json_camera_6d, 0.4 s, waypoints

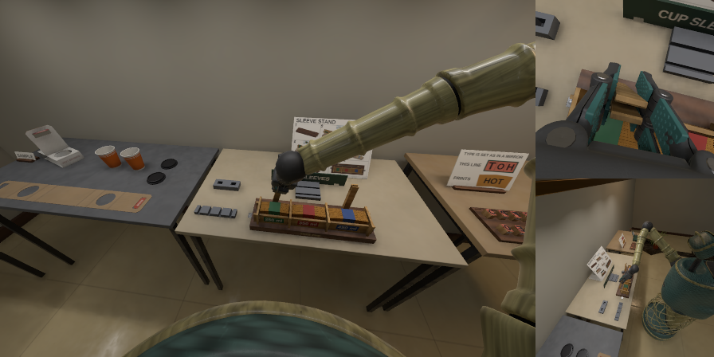R 49 30 705, -7 26 96, 98 20 1, 23. Base. Camera 1444, 0 -75 -66
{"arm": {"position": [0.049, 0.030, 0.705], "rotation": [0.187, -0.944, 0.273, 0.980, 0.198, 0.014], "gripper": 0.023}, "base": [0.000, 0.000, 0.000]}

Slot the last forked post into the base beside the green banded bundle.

{"arm": {"position": [0.051, 0.035, 0.707], "rotation": [0.187, -0.944, 0.272, 0.980, 0.199, 0.015], "gripper": 0.000}, "base": [0.000, 0.000, 0.000]}
